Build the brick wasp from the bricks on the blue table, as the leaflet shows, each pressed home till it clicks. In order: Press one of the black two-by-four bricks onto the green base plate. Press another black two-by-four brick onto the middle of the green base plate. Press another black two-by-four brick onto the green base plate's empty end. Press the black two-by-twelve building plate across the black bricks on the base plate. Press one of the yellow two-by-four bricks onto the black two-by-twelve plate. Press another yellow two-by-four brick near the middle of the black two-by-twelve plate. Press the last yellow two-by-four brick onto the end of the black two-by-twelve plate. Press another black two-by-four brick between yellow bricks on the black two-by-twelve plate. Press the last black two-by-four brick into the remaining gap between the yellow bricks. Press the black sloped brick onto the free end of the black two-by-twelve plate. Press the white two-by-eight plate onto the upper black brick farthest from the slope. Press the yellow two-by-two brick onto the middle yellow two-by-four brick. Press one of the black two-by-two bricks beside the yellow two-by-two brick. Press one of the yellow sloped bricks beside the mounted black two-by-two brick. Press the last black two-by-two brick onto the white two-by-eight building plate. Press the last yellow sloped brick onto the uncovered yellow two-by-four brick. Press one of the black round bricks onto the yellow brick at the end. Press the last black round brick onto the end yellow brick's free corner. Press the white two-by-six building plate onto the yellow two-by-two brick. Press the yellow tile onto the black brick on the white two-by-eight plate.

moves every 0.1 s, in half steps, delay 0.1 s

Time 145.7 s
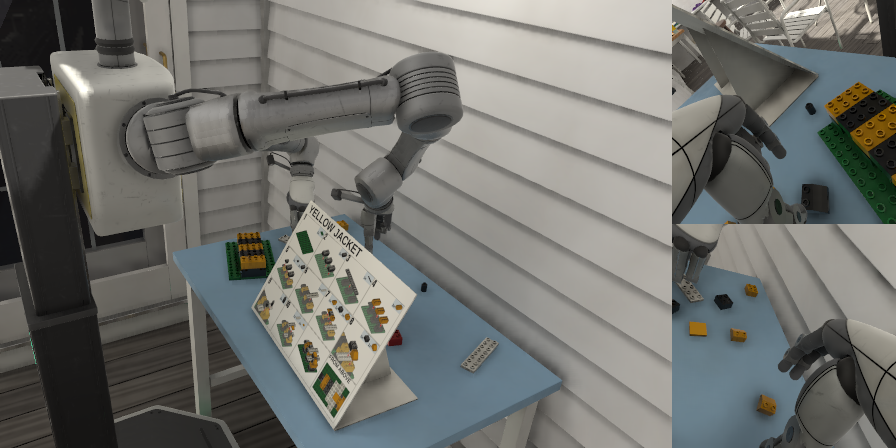C527 R529665552500600500524500597073t511506634i525595635m507596635r489544571e535552468 L481682597493600498479500598034t513484634i516415635m507453580r489457571e398638642

L497458501497438507500
L497458501495438507500
L497460501495438507500
L497460501493440506500
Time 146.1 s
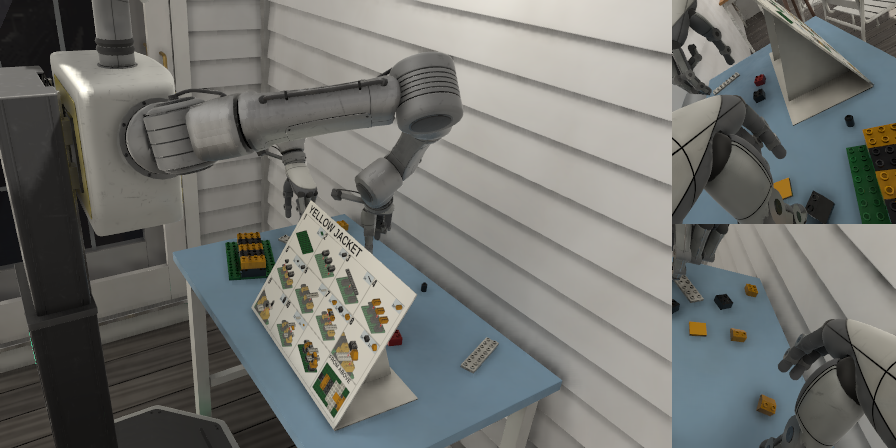C527 R529665552500600500524500597073t511506634i525595635m507596635r489544571e535552468 L481673597489599492439500580034t513484634i516415635m507453580r489457571e390640642

L498460499493440506500e475522483
L498462499494438504500
L498464499492438503500
L497462501492438503500
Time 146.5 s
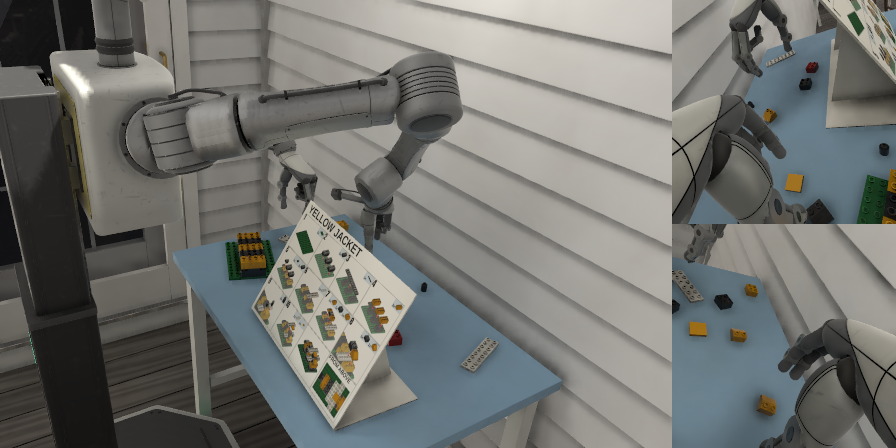C527 R529665552500600500524500597073t511506634i525595635m507596635r489544571e535552468 L481665597491598483411500546034t513484634i516415635m507453580r489457571e384644639

L496466500492440503500
L496486500493440501500
L496508498492440499500
L494528498492438499500e480562427
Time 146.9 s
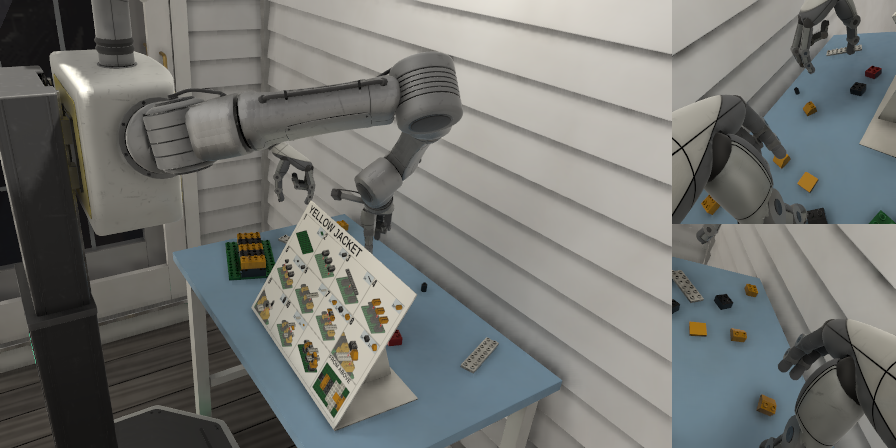C527 R529665552500600500524500597073t511506634i525595635m507596635r489544571e535552469 L481659598499597475400500504034t513484634i516415635m507453580r489457571e380650634

L494538498492438499500e480564416
L494542498494438498500
L495542496494440498500
L493544495494440498500
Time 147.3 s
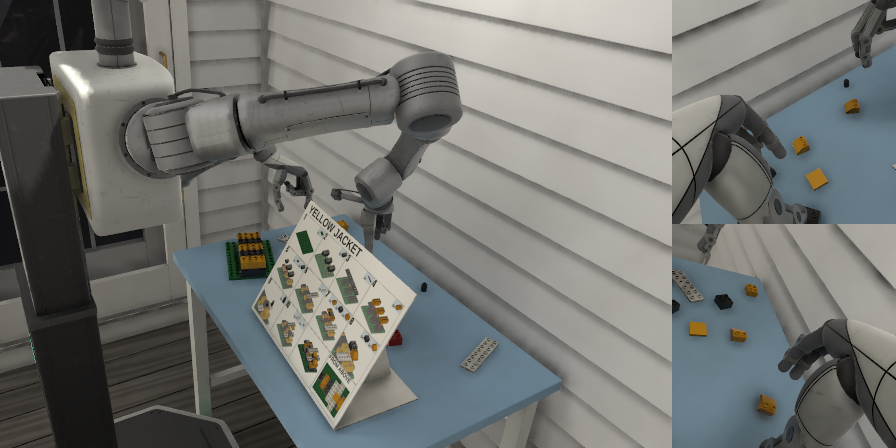C527 R529665552500600500524500597073t511506634i525595635m507596635r489544571e535552469 L480665598512595471408500461034t513484634i516415635m507453580r489457571e376662618

L495548496495440496500
L495550496496438494500
L494554493496438494500
L494558493496440494500e493526400
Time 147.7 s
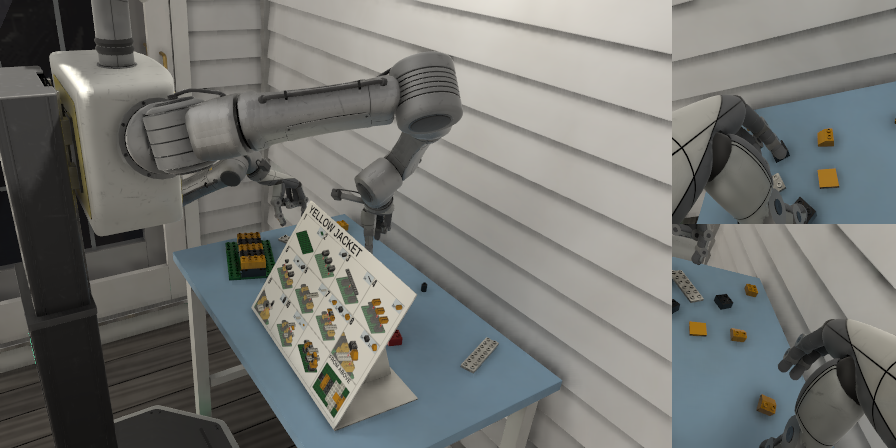C527 R529665552500600500524500597073t511506634i525595635m507596635r489544571e535552469 L480674598528593475433500426034t513484634i516415635m507453580r489457571e372672597

L496560494498444495500e495514438
L498552495500458496500e496506468
L497542497499476497500
L497526497
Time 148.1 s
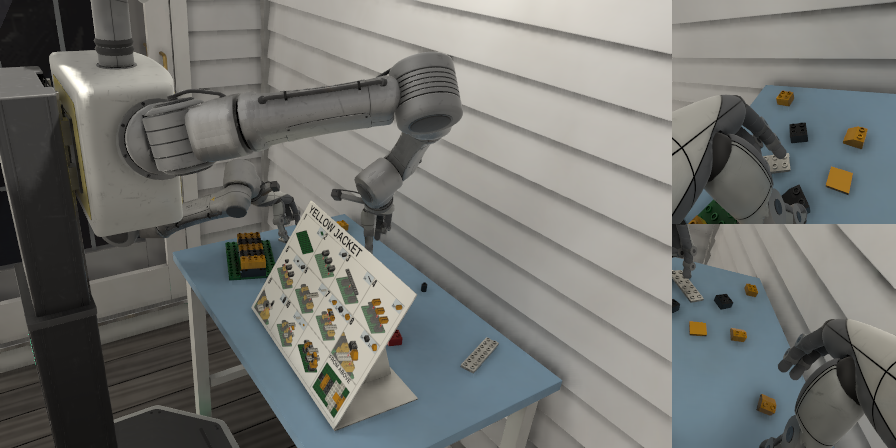C527 R529665552500600500524500597073t511506634i525595635m507596635r489544571e535552469 L480685598539591486466500406034t513484634i516415635m507453580r489457571e370675583

L498512499500496500500
hold
hold
hold
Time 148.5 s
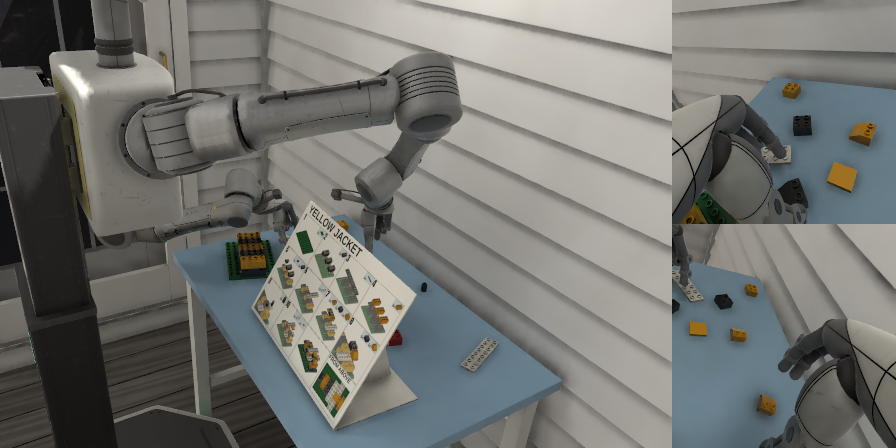C527 R529665552500600500524500597073t511506634i525595635m507596635r489544571e535552469 L480689597540591487470500404034t513484634i516415635m507453580r489457571e370676580

hold
hold
L497496501
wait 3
L499516502500502500500t500498500i500503500
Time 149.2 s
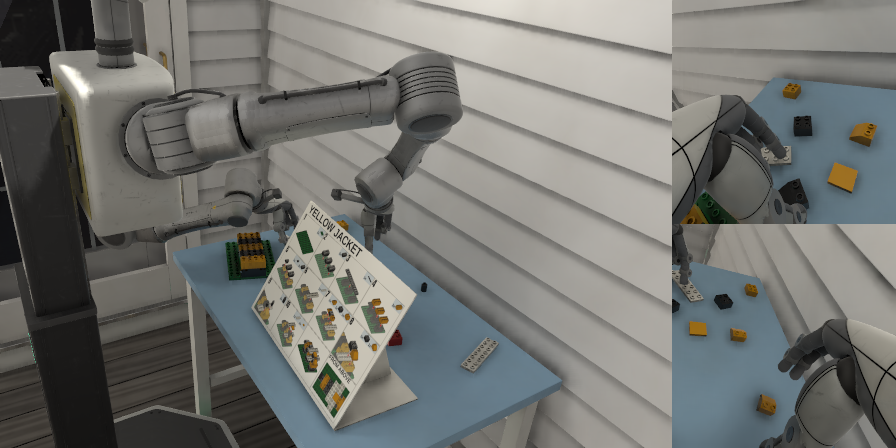C527 R529665552500600500524500597073t511506634i525595635m507596635r489544571e535552469 L480689598540591487470500405034t513484634i516415635m507453580r489457571e370676580

L499534502t500496500i500505500
L499544502501502498500i500505500
L497542501501502498500t500497500i500505500e485498505
L497534501t500497500i500505500e491498507
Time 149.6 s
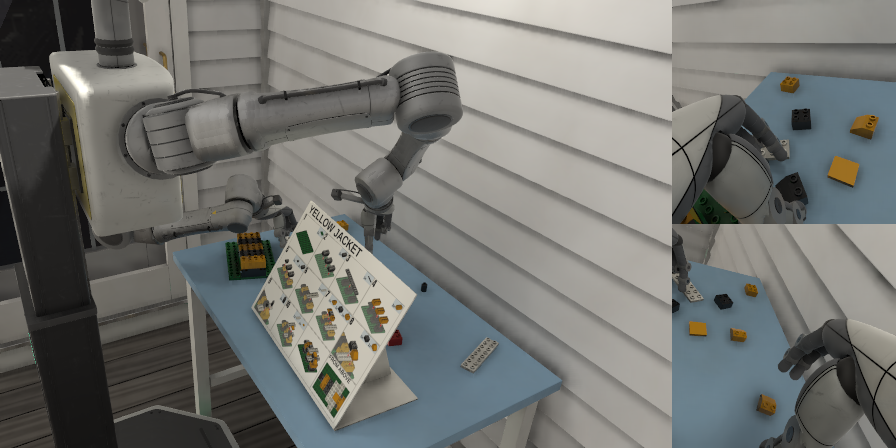C527 R529665552500600500524500597073t511506634i525595635m507596635r489544571e535552469 L480694598540591487469500405029t513481634i516419635m507453580r489457571e368675580

L498524499i500505500
L498512499t500497500i500505500
L498504499t500497500i500505500
Lt501496500i500505500
